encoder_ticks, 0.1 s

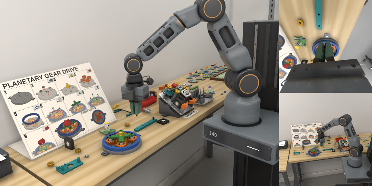R joints 35 20 108 0 52 -58, 409 -247 105, 0 0 -100, -40 92 0, 6. Torso joints 475. Base. Camera 1013 544 482, -59 -75 -29, -77 63 -7
2448,2273,3278,2043,2640,1383,6,475,0,0,2048

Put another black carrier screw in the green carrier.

2407,2305,3234,2043,2653,1327,0,475,0,0,2048
